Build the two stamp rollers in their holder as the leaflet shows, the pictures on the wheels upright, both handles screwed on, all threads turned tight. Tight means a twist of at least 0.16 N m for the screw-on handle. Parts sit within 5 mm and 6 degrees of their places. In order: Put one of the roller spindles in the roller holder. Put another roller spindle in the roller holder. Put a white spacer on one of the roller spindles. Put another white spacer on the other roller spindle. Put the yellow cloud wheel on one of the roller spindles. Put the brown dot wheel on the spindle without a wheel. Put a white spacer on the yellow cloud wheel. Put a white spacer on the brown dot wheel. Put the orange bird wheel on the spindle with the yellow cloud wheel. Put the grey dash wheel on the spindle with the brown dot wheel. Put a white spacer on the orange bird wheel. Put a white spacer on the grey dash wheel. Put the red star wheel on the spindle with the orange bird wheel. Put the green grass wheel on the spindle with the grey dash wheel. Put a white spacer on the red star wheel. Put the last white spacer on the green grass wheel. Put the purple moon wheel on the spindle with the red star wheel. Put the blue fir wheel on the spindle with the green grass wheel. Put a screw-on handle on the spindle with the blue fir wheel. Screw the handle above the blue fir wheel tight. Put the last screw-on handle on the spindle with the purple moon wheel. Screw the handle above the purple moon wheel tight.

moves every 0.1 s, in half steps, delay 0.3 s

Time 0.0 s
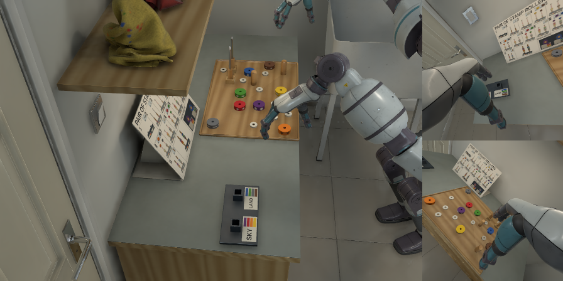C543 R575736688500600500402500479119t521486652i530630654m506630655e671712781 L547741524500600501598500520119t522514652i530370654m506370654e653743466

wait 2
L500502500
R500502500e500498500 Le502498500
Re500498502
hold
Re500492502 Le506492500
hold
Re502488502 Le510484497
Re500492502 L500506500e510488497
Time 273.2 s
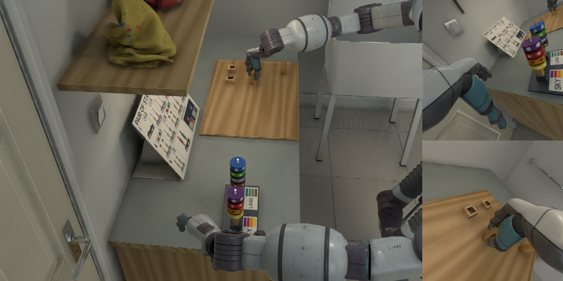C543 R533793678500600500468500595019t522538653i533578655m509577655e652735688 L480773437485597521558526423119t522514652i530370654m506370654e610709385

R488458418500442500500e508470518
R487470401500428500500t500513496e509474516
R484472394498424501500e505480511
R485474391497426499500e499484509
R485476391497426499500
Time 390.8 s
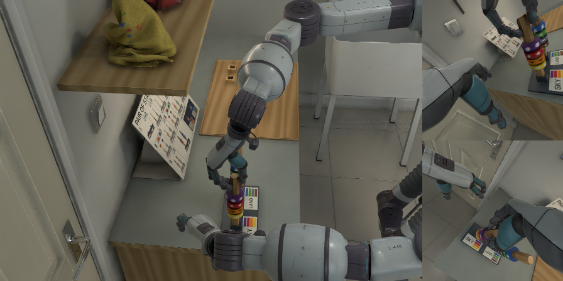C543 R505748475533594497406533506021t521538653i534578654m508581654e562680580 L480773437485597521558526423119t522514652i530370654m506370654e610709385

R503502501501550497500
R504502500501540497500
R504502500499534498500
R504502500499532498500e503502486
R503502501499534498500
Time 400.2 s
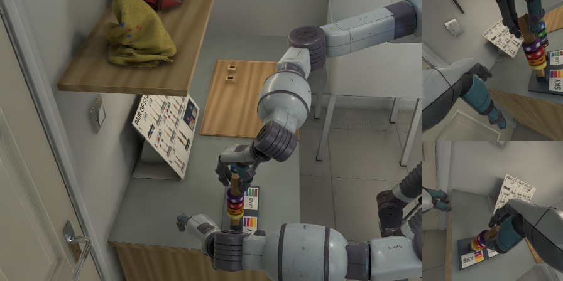C543 R506752475500600500426500567028t522537652i534585654m509586653e565694564 L480773437485597521558526423119t522514652i530370654m506370654e610709385

R495494504492412482500
R496492500494408481500e495494571
R494494496496408480500e498494553
R496492495501408480500
R496496495503408481500
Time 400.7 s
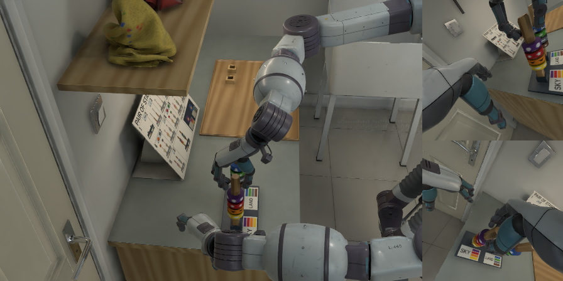C543 R506751475512599500402512514037t522530653i534587655m509587655e563692580 L480773437485597521558526423119t522514652i530370654m506370654e610709385

R497494493505408481500e497484488
R500494494506408484500e496468474
R501492493508408488500
R504496494506408493500
R507500495503410497500e503508464
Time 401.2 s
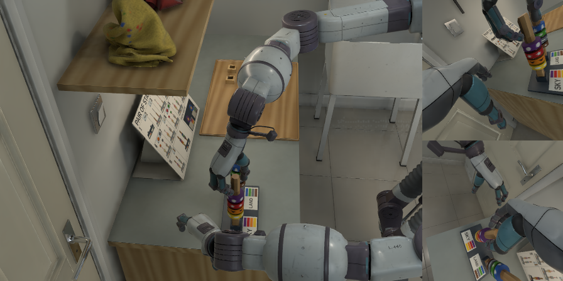C543 R505749475522596519425529441037t522530653i534587655m509587655e562690585 L480773437485597521558526423119t522514652i530370654m506370654e610709385

R504500498500416500500e504506472
R504498498500428500500
R503500501499450498500
R502500499499476498500
hold
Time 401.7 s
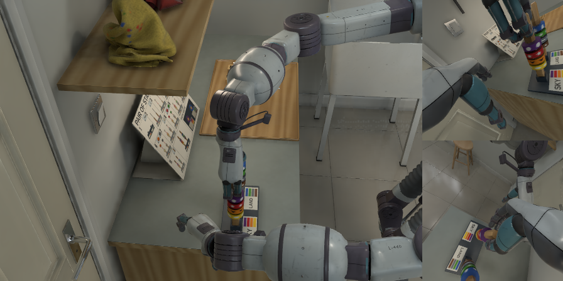C543 R506748474503594534488534407037t522530653i534587655m509587655e563688576 L480773437485597521558526423119t522514652i530370654m506370654e610709385

hold
hold
Rt500504500i500497500m500496500
Rt500508500i500493500m500492500
R500502500t500511500i500490500m500489500
Rt500505500i500495500m500494500
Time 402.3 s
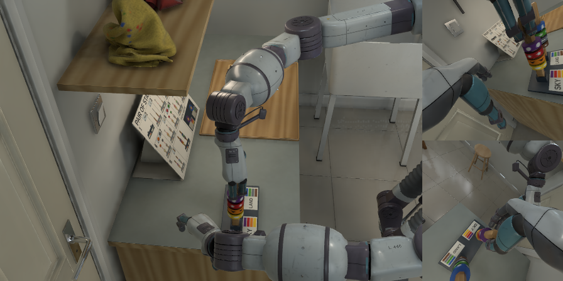C543 R506749474499594534504534406037t522530653i534587655m509587655e563690573 L480773437485597521558526423119t522514652i530370654m506370654e610709385

Rt500498500i500495500m500499499
Rt500506498i500498499m500496498
Rt501517495i499493498m500491496
Rt502526493i498491497m499488496
Rt501520495i499493498m499490497
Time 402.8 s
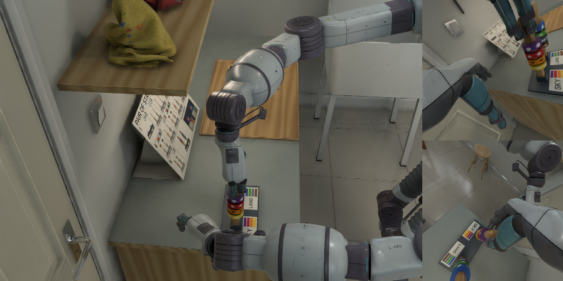C543 R506749474499594533504533406025t522534654i534579655m509580655e563690574 L480773437485597521558526423119t522514652i530370654m506370654e610709385

Rm499489496
R501502502503500501500t501520494i499492497
Rt501518495i499493498
Rt502520494
Rt502522493i498492498m500487495
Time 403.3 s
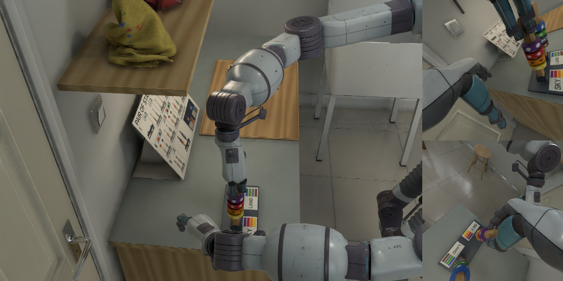C543 R506749474499594533504533406022t522536653i534577654m509580655e563690574 L480773437485597521558526423119t522514652i530370654m506370654e610709385

R498502501502512499500t502525492i498490497m500486494
R496502502502534499500t502526492m500485494
R494502502502560499500e496488521
R495502504502582499500
R493502505502596499500
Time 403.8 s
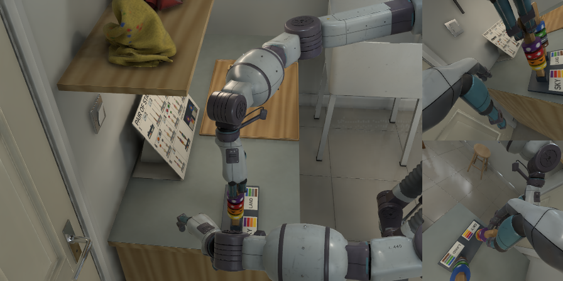C543 R506749474499594533501533406021t522536653i534577654m509580655e563690574 L480773437485597521558526423119t522514652i530370654m506370654e610709385

R494502507502600499500e496482521
R496502506502600499500e498490512
R497502508502600499500
R498502505502602499500
R499502507502592499500
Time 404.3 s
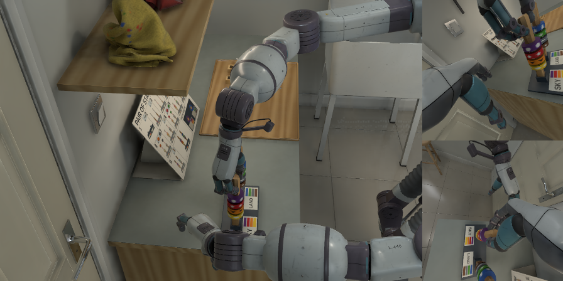C543 R505749474521594526440533427021t522536653i534577654m509580655e562687580 L480773437485597521558526423119t522514652i530370654m506370654e610709385

R500502504502576499500
R502502504501556497500
R503502501501544497500e500494485
R501502502501536497500
R501502502501534497500
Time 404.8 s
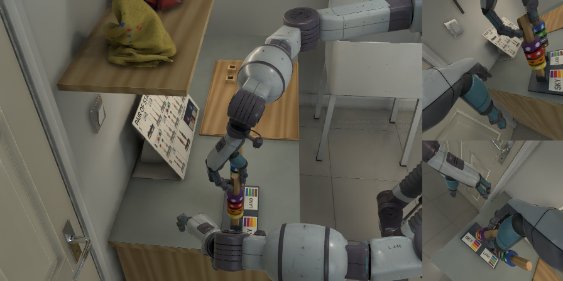C543 R505749475533595502406533493021t522537653i534577654m509580655e562687581 L480773437485597521558526423119t522514652i530370654m506370654e610709386

R501502502501534497500
R503502501501534497500
R503502501501526497500
Rt506526492
hold
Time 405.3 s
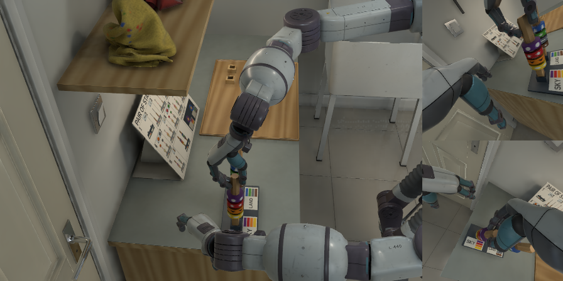C543 R505749475531595491409533525021t520537653i534576654m509580655e562686578 L480773437485597521558526423119t522514652i530370654m506370654e610709385

hold
Rt505517495i499494498m499489496
Rt501504499i500499499m500497499
R502500499t500499500i500501500m500501500
hold
R500500500t500499500i500501500m500502500
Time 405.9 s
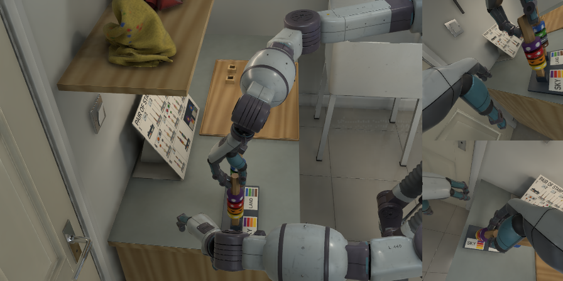C543 R505749475530595488412532535021t519536653i534576654m510581655e563686577 L480773437485597521558526423119t522514652i530370654m506370654e610709385

Ri500501500
Rt500497500i500504500m500504500
Rt502493500i499509501m500506500
Rt502494500m500504500
Rt502497500i500505500
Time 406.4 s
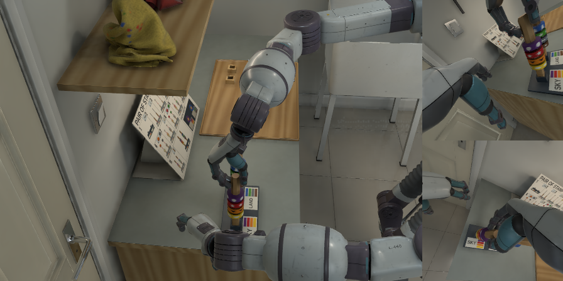C543 R505749475531594488412533535026t518534653i534578654m510583655e563686577 L480773437485597521558526423119t522514652i530370654m506370654e610709385

hold
Rt501501500m499499499
R502502499501494508500
R507510497509474531500
R511516495512454549500e495502541
R513514495508442546500e498514553
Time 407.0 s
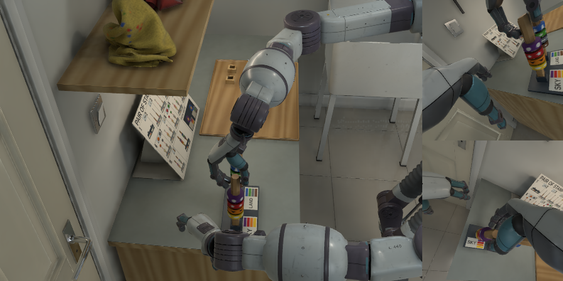C543 R505749475531594488412533535038t520529653i534586654m510587655e563686577 L480773437485597521558526423119t522514652i530370654m506370654e610709385

R511510500505448533500
R504502500501468517500
hold
hold
hold
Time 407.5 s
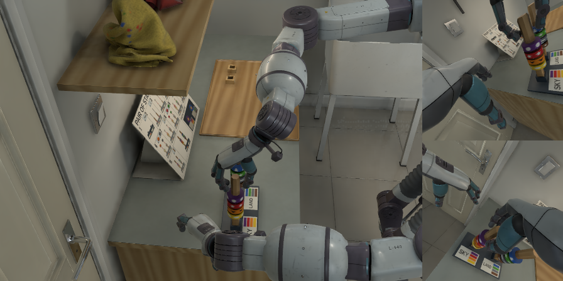C543 R506751475502600500400502502037t521529653i534587654m509587654e562687586 L480772437485597521558526423119t522514652i530370654m506370654e610709385

hold
hold
hold
hold
R498502501500512500500t501503500i500499500m500498500
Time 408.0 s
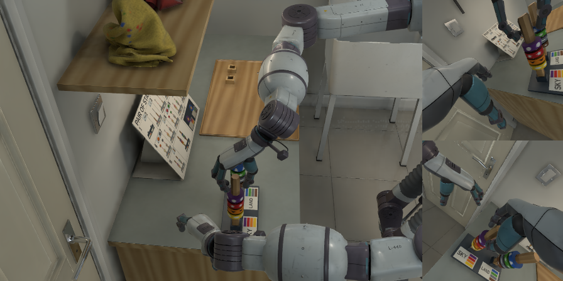C543 R506752475500600500400500497037t521529653i534587654m509587654e562688588 L480773437485597521558526423119t522514652i530370654m506370654e610709385

R498502501500522500500t501506500i500495500m500495500
R500502500500528500500t500509500i500492500m500491500
R501502497500526500500t500510500i500489500m500490500
R501500497502518499500t500505499i499498500m500498500
R500500500t502514496i499495498m500495498
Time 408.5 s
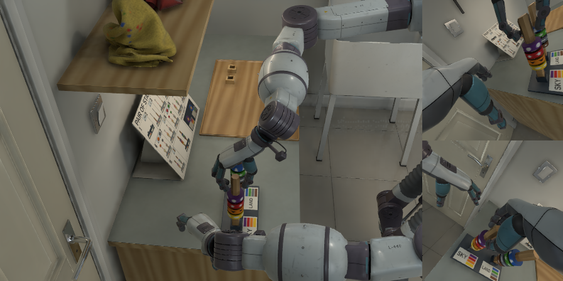C543 R506752475500600500400500504033t521532653i534585654m509585654e562688587 L480773437485597521558526423119t522514652i530370654m506370654e610709385

Rt503523492i498492497m500492496
Rt503523492i498489496m499489495
Rt503523492i498488496m499488495
hold
hold
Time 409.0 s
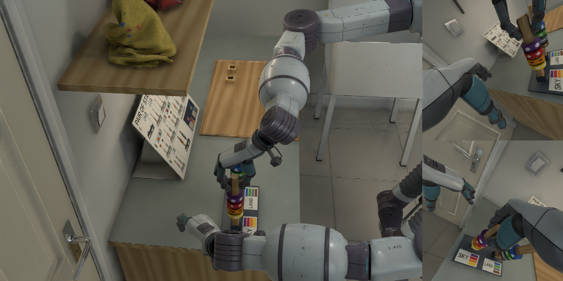C543 R506752475500600500401500517018t521540652i534579654m509579654e562689582 L480773437485597521558526423119t522514652i530370654m506370654e610709385

R500498500500502500500
R500498500500512500500
R500498500500524500500e500496474
R500498500501532502500
R498498501501534502500
R500498500500534500500
R500498500500534500500
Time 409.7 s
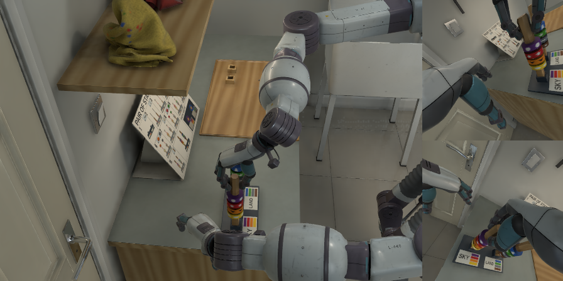C543 R506752475500600500404500527018t519540652i534579654m508578654e563689580 L480773437485597521558526423119t522514652i530370654m506370654e610709385

R500498500502534499500t508522493i498489497
R500498500503534501500e507500458
R500498500501534502500t510522493i498490497
R500498500500532500500
R500498500502520499500
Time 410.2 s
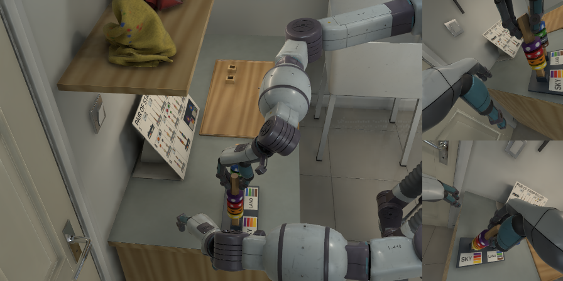C543 R506752475500600500416500554017t516540652i534577654m508578654e564691571 L480773437485597521558526423119t522514652i530370654m506370654e610709385

Rt512523493
hold
R501498502500502500500
hold
Rt513523492
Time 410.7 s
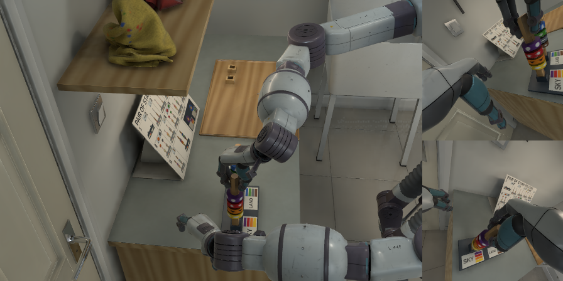C543 R506752475500600500426500567017t516540652i534577654m509578654e565692565 L480773437485597521558526423119t522514652i530370654m506370654e610709385

hold
hold
hold
R499498503t514523493i497489497m499488495
hold
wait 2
